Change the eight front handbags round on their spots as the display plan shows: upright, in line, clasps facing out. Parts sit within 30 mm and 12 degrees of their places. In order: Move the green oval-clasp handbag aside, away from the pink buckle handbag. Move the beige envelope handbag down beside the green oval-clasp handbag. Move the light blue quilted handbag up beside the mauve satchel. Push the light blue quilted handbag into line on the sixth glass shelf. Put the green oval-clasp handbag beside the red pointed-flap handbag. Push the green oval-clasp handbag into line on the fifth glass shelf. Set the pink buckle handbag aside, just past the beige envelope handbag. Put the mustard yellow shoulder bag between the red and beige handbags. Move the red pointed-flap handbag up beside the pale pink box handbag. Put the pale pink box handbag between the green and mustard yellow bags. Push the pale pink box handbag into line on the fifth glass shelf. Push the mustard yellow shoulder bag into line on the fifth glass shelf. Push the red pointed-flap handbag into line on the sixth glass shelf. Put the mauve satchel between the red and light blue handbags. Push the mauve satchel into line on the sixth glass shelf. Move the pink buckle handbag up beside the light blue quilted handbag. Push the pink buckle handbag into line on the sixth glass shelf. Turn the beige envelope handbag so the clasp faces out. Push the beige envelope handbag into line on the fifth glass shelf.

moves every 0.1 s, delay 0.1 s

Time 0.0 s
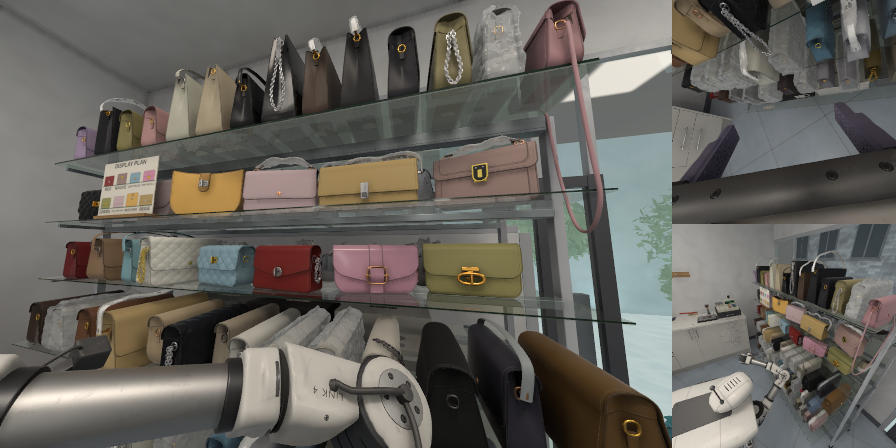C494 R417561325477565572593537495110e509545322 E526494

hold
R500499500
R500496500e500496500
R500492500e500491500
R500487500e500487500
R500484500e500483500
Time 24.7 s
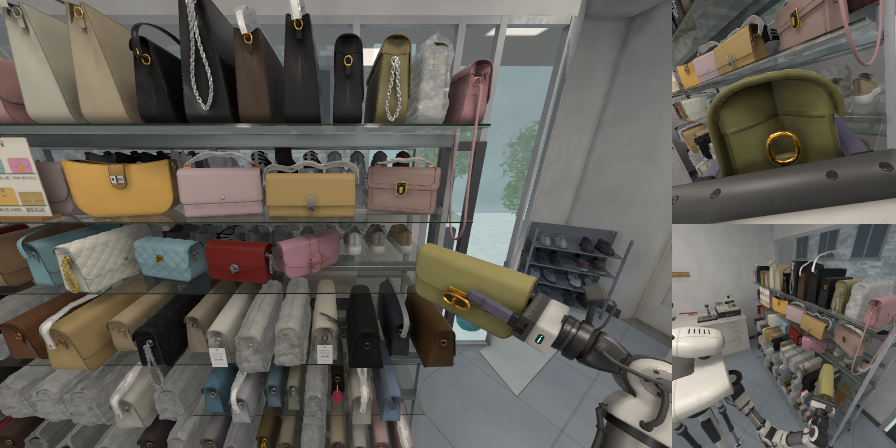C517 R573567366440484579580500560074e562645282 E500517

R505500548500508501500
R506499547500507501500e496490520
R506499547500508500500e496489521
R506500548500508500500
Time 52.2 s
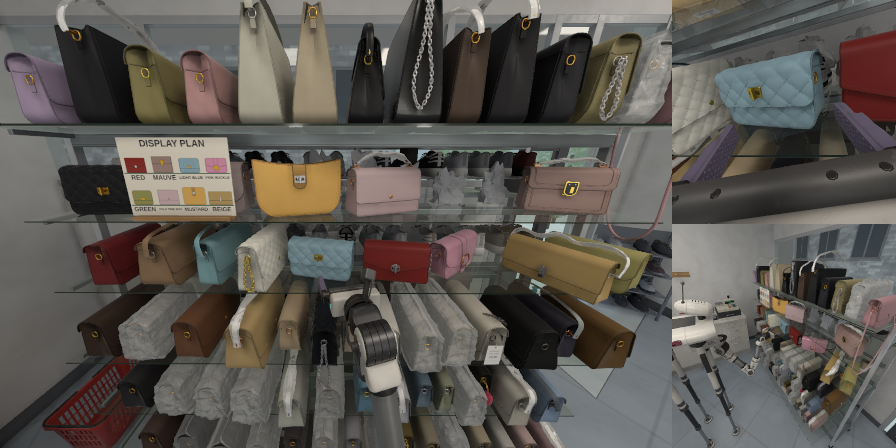C517 R500581393475500597597500525110e526662296 E500517

hold
R519501494500495500460
R538501489499491500460
R550500488499488500460
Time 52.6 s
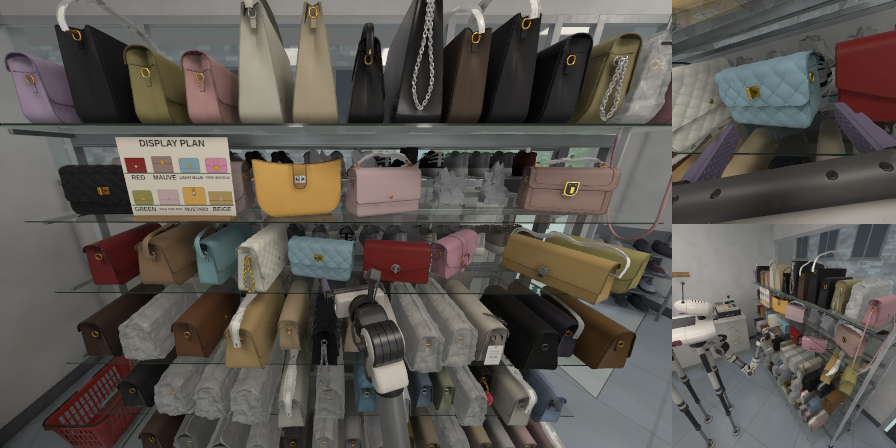C517 R507581391470500595595500530110e530662294 E500517

R549500493500487500500
R543500504500488500460
R532500516500489500460
R509500530500493500460
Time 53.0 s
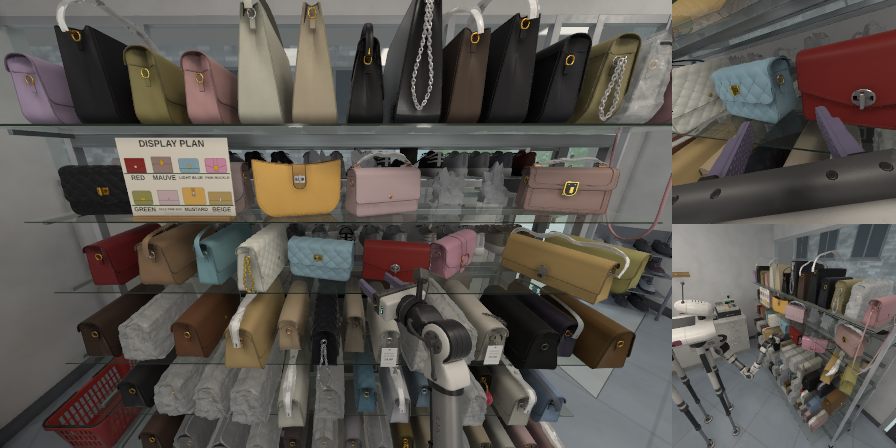C517 R524581392453501588588500547065e540657292 E500517

R489500540500497501460
R483500539500500500460
R490500532500501500464
R498500527
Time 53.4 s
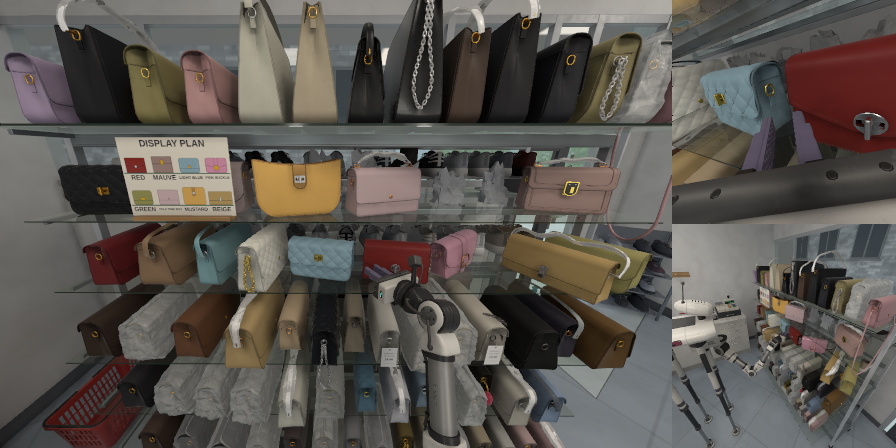C517 R521581407451500587587500549007e541652300 E500517

R502501527
R503501527
R502500528
R504500528
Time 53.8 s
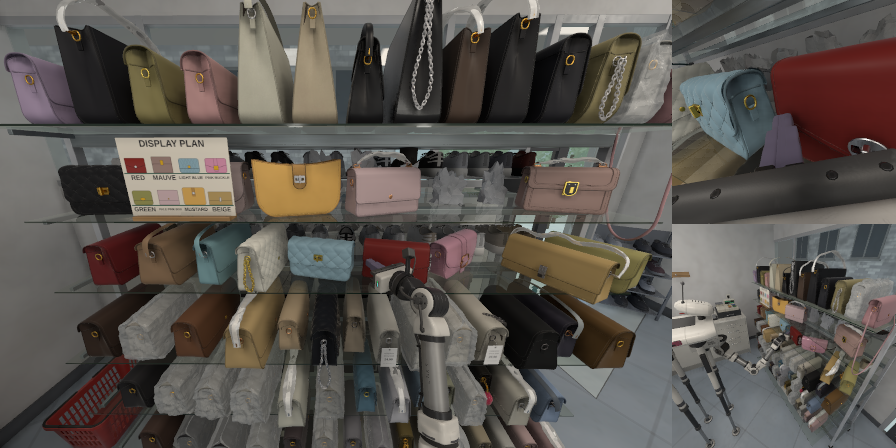C517 R521581419451500587587500549000e541647305 E500517

R506500528
R508501528
R510501523
R516500497
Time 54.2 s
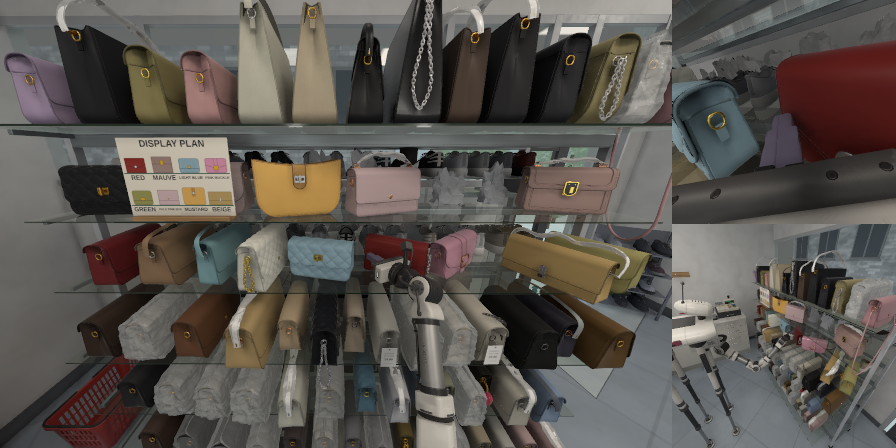C517 R524581430451500587587500549000e541640311 E500517

R522500469
R526499454
R525500452
R524500453
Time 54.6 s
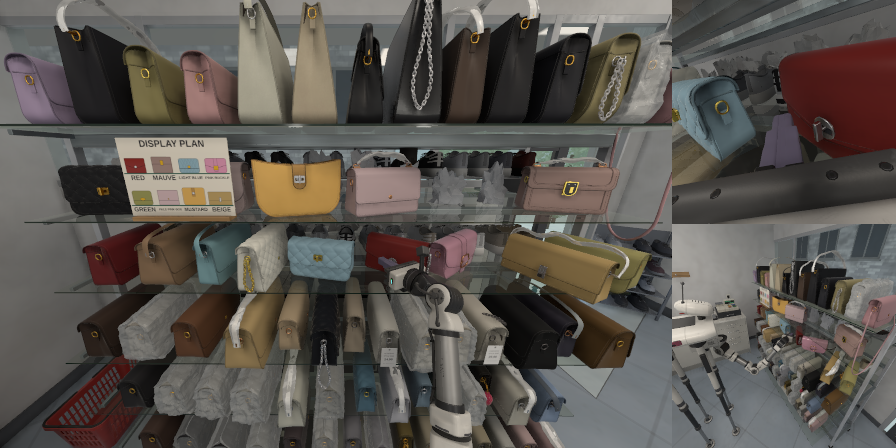C517 R533581417452500588588500548000e544644305 E500517

R524500452500499500500
R524499452e505513478
R521500453500497500540
R505500459500492500540
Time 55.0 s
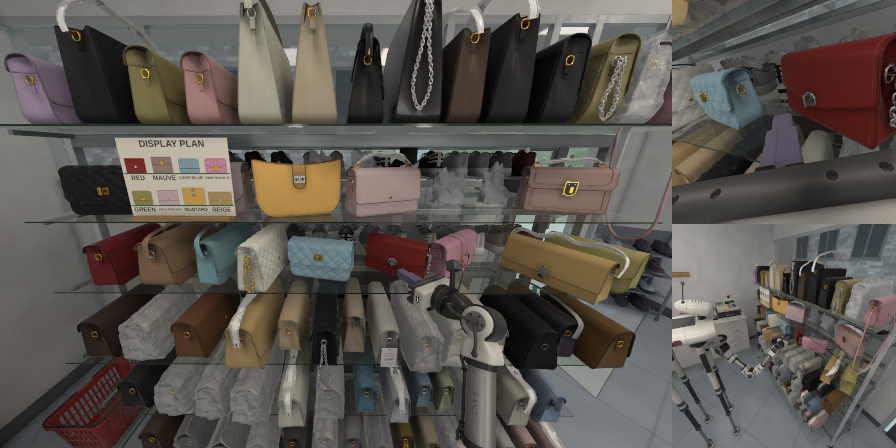C517 R544581395451500587587500549000e548652292 E500517

R488500466500486500540
R474500478500482500540
R468500488500481500540
R463500497500480500540
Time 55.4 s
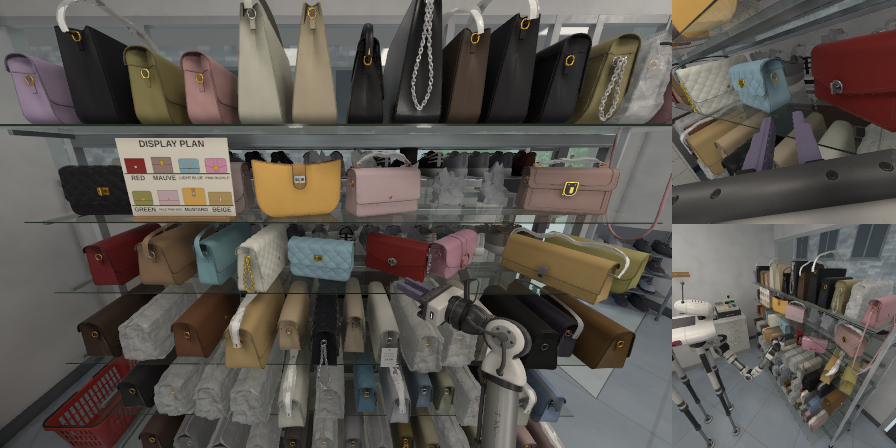C517 R538581385435500576576500565029e549653290 E500517

R461500505500482500540
R464500521500487500540
R468500536500493500540
R472500545500497500531
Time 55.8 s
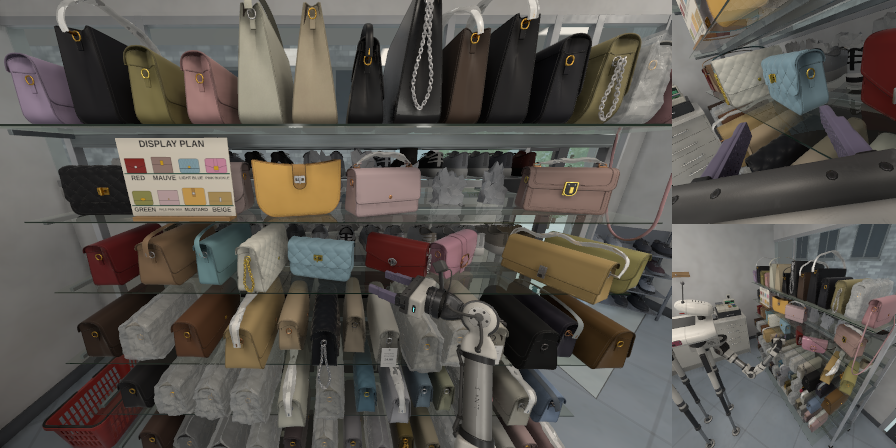C517 R523581390420500560560500580086e548649296 E500517

R475501547
R477500548
R479500545
R486500529
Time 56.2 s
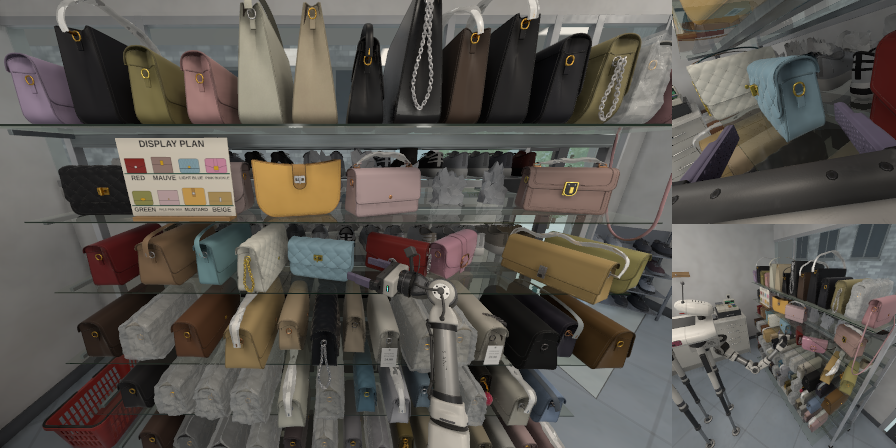C517 R511581412419500558558500581110e543640309 E500517

hold
hold
R501500500
R499500502
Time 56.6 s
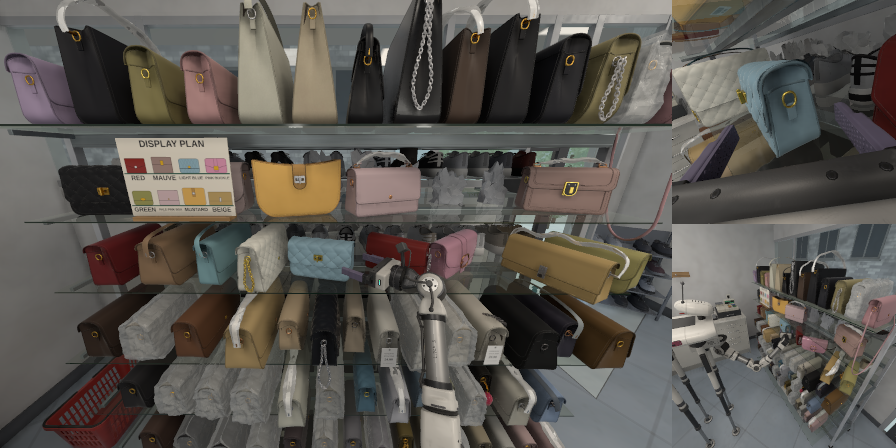C517 R509581414419500559559500581110e543639311 E500517

R490495509502501503500e490501506
R480491516504501505500
R473494517504500504500
R474497511502500502500
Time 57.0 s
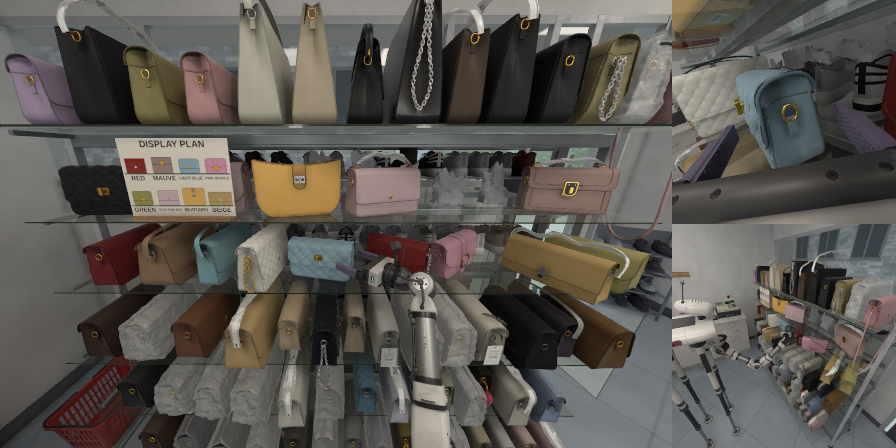C517 R502578419420494559559500580110e538639314 E500517

R477499495
R480500481
R480500474
R477500475
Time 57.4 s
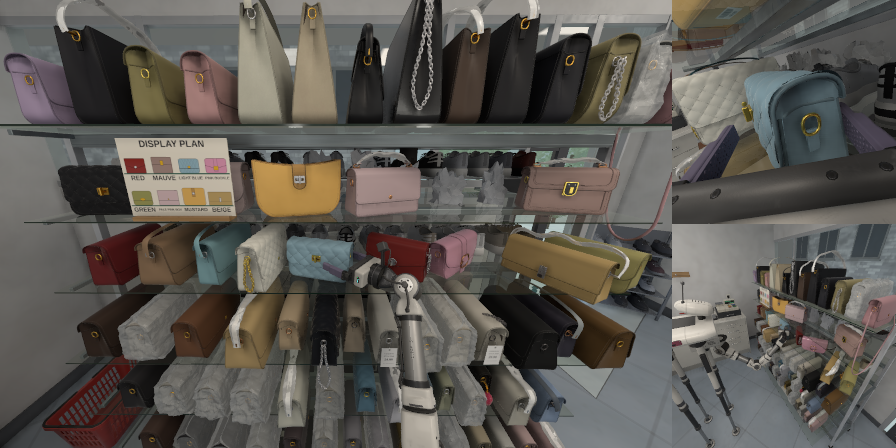C517 R495578415420493560560500580110e536642313 E500517

R473500482
R473500492
R479500504
R489500513
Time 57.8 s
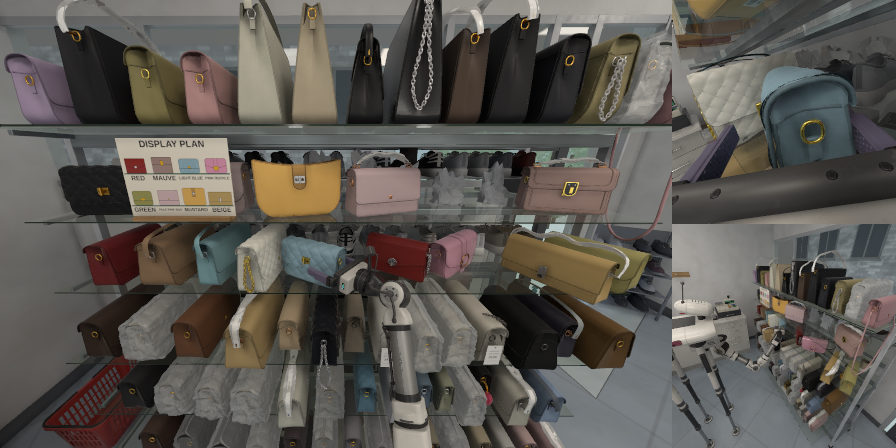C517 R484578409420493559560500580110e533647310 E500517

R495500518
R498500518
R499500511
R499500504
